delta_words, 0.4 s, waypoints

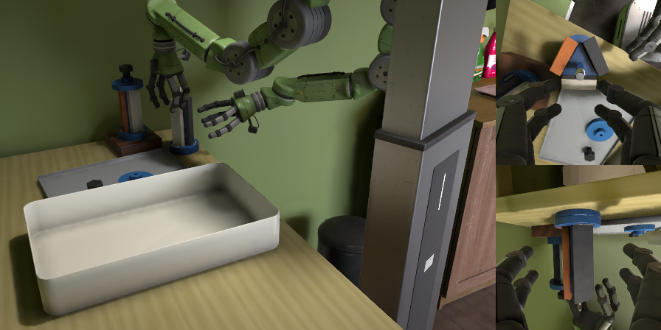R -124 499 1376, -93 31 -22, 23 0 -97, 115, tips 18 -66 147, 18 65 147, -18 65 147, -18 -65 146. L -223 426 1326, 1 100 2, 77 0 -63, 47, tips 19 31 147, 18 -32 147, -18 -31 146, -18 31 147. Base. Camera 580, 0 42 91, 100 0 0

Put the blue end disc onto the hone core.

R right 0 close 1t500500500i500500500m500500500r500500501 L left 10 up 39 near 18 tipaway 1 cw 3 tipleft 2 close 2t500499500i500501500m500500500r500500500 B500500500
